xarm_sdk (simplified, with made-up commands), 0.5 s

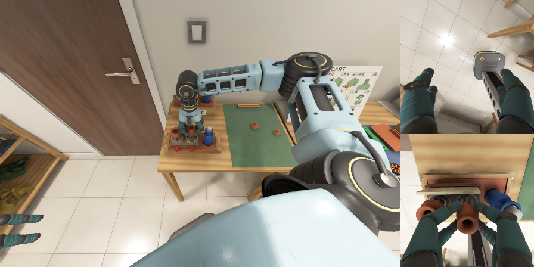R 457 -173 139, 0 0 -100, -47 -88 0, 21, tips 19 -18 131, 19 19 131, -19 20 131, -19 -19 131. L 291 331 258, 0 0 -100, 0 -100 0, 112, tips 19 66 131, 19 -66 131, -19 -66 131, -19 66 131. Base. Head -28 53. Camera 118 -34 595, 53 -29 -80, -47 -88 0
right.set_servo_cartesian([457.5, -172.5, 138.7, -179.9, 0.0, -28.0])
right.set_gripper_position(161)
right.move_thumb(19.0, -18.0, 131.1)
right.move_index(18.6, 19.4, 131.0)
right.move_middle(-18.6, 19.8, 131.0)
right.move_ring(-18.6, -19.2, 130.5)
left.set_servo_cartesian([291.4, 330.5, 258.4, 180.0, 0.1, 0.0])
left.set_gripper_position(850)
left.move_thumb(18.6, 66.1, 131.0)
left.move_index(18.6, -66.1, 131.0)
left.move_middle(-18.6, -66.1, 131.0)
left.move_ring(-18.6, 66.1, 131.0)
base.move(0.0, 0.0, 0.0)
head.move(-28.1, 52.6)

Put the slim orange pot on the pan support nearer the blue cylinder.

right.set_servo_cartesian([459.6, -172.5, 131.6, -179.9, 0.0, -28.0])
right.set_gripper_position(49)
right.move_thumb(19.0, -12.1, 129.2)
right.move_index(18.6, 11.1, 128.2)
right.move_middle(-18.6, 11.4, 128.3)
right.move_ring(-18.6, -11.9, 128.0)
left.set_servo_cartesian([291.6, 330.5, 258.4, 180.0, 0.1, 0.0])
base.move(0.2, 0.0, 0.0)
